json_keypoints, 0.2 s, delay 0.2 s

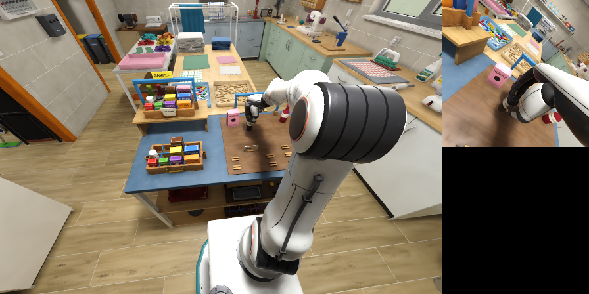R 671 -101 143, 8 0 -100, 99 8 8, 28, tips 21 39 176, 34 89 178, 8 88 177, -14 57 86, -30 57 78. Base. Camera 18 147 686, 64 -7 -76, -11 -99 0
{"arm": {"points": [661.7, -101.1, 262.7, 647.1, -102.6, 141.2, 694.9, -98.9, 144.9], "thumb": [20.8, 39.4, 176.5], "index": [33.9, 89.2, 178.0], "middle": [8.3, 88.5, 177.4], "ring": [-13.5, 57.1, 85.9], "little": [-29.6, 57.1, 78.0]}, "base": [0.0, 0.0, 0.000]}

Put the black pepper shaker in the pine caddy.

{"arm": {"points": [631.2, -14.1, 292.4, 623.9, -14.9, 171.5, 656.6, -12.6, 174.0], "thumb": [22.8, 59.3, 171.5], "index": [31.8, 78.7, 175.1], "middle": [8.2, 81.1, 174.6], "ring": [-14.1, 58.7, 80.4], "little": [-30.3, 58.6, 72.9]}, "base": [-0.1, 0.1, 0.000]}
